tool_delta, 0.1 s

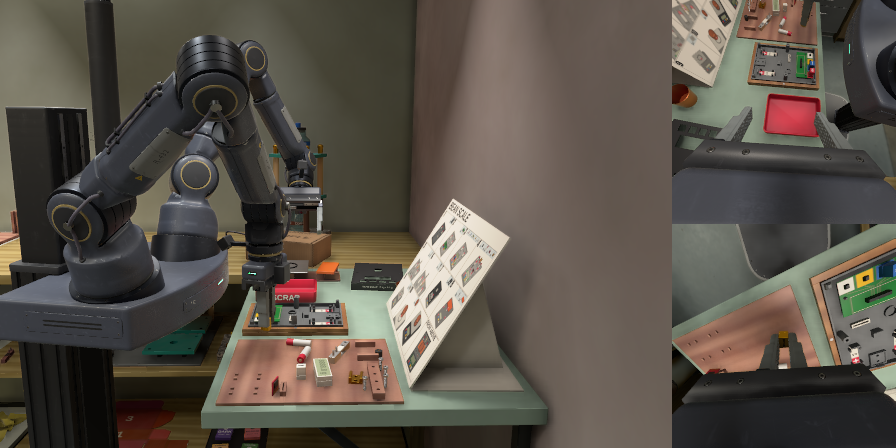R -133 385 997, 0 100 0, 29 0 96, 13. L -92 284 1374, 3 71 -71, -100 0 -3, 90. Base. Camera 443, 0 19 98, 100 -1 0

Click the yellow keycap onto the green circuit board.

R504522481500500523487 L500500500 B500500500
